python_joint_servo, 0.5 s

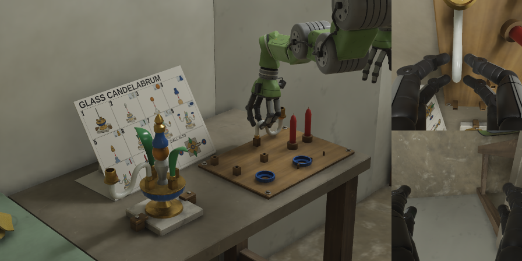R joints 36 -22 73 64 66 -155 -57, 390 -425 975, 0 0 -100, 6 100 0, 126, tips 18 -74 147, 18 74 147, -18 74 147, -18 -74 147. L joints -29 35 38 6 22 -100 61, 575 -27 865, 1 18 -98, -100 1 -1, 19, tips 19 17 146, 18 -18 147, -18 -17 147, -18 18 146. Torso joints 776. Base. Camera -709 1431 1692, 68 -62 -40, -68 -73 -3
right.servo_j([0.636, -0.385, 1.282, 1.114, 1.151, -2.699, -1.002])
right.gripper.move(0.126)
right.move_thumb(0.018, -0.074, 0.147)
right.move_index(0.018, 0.074, 0.147)
right.move_middle(-0.018, 0.074, 0.147)
right.move_ring(-0.018, -0.074, 0.147)
left.servo_j([-0.501, 0.607, 0.660, 0.106, 0.376, -1.750, 1.059])
left.gripper.move(0.019)
left.move_thumb(0.019, 0.017, 0.146)
left.move_index(0.018, -0.018, 0.147)
left.move_middle(-0.018, -0.017, 0.147)
left.move_ring(-0.018, 0.018, 0.146)
torso.move(0.776)
base.move(0.000, 0.000, 0.000)

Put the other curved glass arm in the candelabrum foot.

left.gripper.move(0.000)
left.move_thumb(0.019, 0.013, 0.147)
left.move_index(0.018, -0.012, 0.147)
left.move_middle(-0.018, -0.012, 0.147)
left.move_ring(-0.018, 0.011, 0.146)
